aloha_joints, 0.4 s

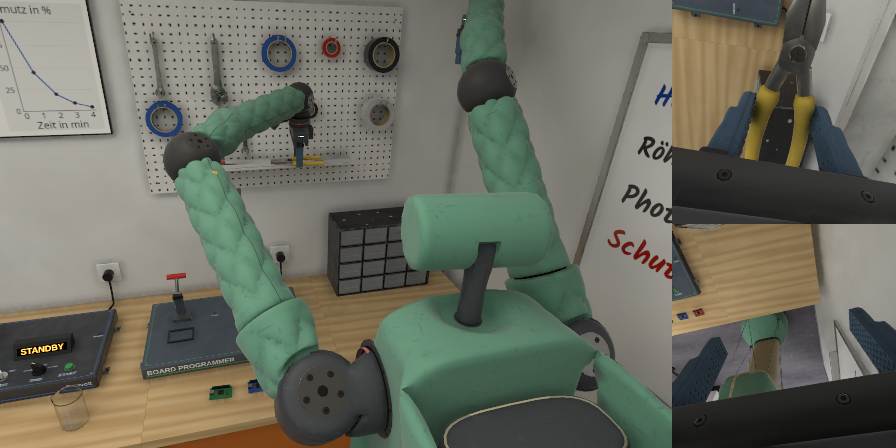R joints 147 -9 125 46 35 115 148, 791 -403 909, 0 0 -100, 0 -100 0, 110. L joints 125 22 -112 69 116 -87 -52, 944 107 586, 18 -1 -98, 98 -6 18, 50. Torso joints 749. Camera -420 366 1005, 87 -25 -43, -27 -96 3
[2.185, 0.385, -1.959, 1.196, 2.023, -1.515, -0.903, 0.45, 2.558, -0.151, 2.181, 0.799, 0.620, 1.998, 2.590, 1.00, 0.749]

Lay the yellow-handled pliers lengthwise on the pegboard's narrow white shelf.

[2.107, 0.259, -1.960, 0.874, 2.011, -1.553, -1.060, 0.37, 2.560, -0.152, 2.181, 0.803, 0.619, 1.998, 2.589, 1.00, 0.749]
